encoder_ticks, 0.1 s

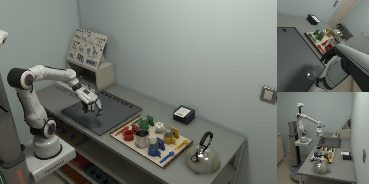R joints -20 -18 136 -63 80 84, 414 -9 127, -1 0 -100, 35 -94 -1, 72, tips 21 19 177, 34 113 178, 9 113 178, -14 57 94, -31 56 84. Torso joints 459. Base. Camera -514 -1250 1113, 66 58 -48, 66 -75 -1
1817,1844,3595,1332,2963,3005,72,21,19,177,34,113,178,9,113,178,-14,57,94,-31,56,84,459,0,0,2048

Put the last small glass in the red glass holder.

1815,1850,3604,1333,2950,3023,72,21,19,177,34,113,178,9,113,178,-14,57,94,-30,56,84,459,0,0,2048
